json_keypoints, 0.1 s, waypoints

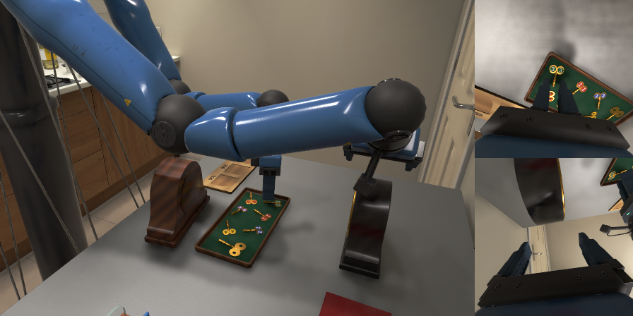R 707 -224 213, 26 72 -64, -94 35 1, 94. L 511 -74 38, 0 0 -100, -3 -100 0, 20. Base. Camera 471 -820 493, -5 90 -44, 100 5 0
{"right": {"points": [676.0, -310.3, 290.2, 760.9, -243.6, 212.9, 654.0, -204.1, 213.5]}, "left": {"points": [511.8, -74.5, 158.0, 510.5, -94.4, 38.0, 511.9, -54.2, 38.1]}, "base": [0.0, 0.0, 0.000]}

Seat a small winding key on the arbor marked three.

{"right": {"points": [675.0, -310.3, 290.4, 760.7, -244.3, 213.3, 654.0, -204.2, 213.2]}, "left": {"points": [511.9, -73.8, 153.7, 510.8, -92.6, 33.8, 512.1, -56.4, 33.5]}, "base": [0.4, 0.0, 0.000]}
